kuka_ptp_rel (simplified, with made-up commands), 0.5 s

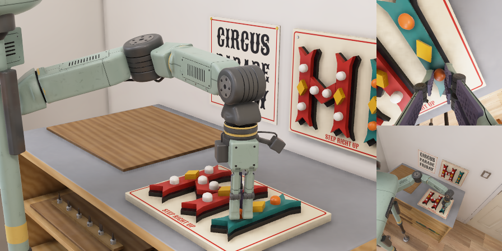R joints 50 104 94 78 75 90 -70, 234 -596 61, 0 0 -100, -84 -54 0, 19. Torso joints 616. Base. Camera -750 -964 556, 86 42 -30, 43 -90 -1

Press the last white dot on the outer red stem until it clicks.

PTP_REL {A1 0.13, A2 0.00, A3 0.02, A4 -0.25, A5 -0.06, A6 0.16, A7 0.14}
GRIP(32.9)
